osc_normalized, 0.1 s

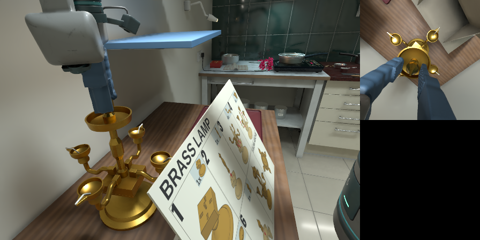R 609 338 283, 1 1 -100, -71 70 0, 39. Base. Camera 300 524 412, 53 -72 -45, -82 -57 -5

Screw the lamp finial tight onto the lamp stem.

[-0.009, -0.019, -0.001, -0.008, 0.005, 0.318, 0.14, 0.000, 0.000, 0.000]
